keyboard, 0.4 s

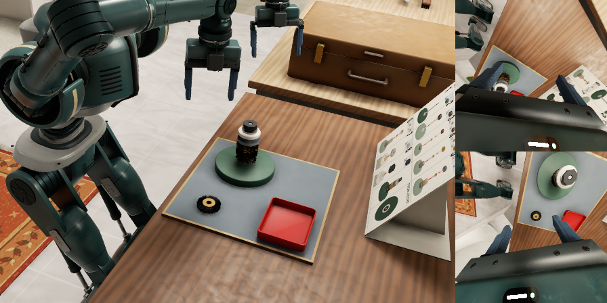R 4 508 940, -1 100 0, 99 1 15, 84. L 177 517 1224, 11 99 -12, 99 -9 10, 110. Base. Camera 1636, 5 57 82, 100 -8 0

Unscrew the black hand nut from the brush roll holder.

R> d35 f18 w24 e37 x12 L> a23 f20 s4 i1 e37 l10
